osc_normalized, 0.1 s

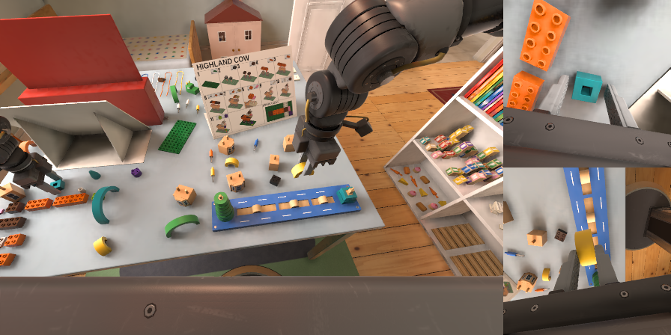R 402 -135 232, 0 0 -100, -98 -20 0, 24. L 469 717 16, 0 0 -100, 90 43 0, 53. Base. Head 0 55. Camera 123 1 622, 57 0 -82, 0 -100 0

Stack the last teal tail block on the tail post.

[0.000, 0.000, 0.000, 0.000, 0.000, 0.000, 1.00, 0.001, -0.003, -0.003, 0.000, 0.000, 0.000, 0.04, 0.000, 0.000, 0.000, 0.000, 0.000]
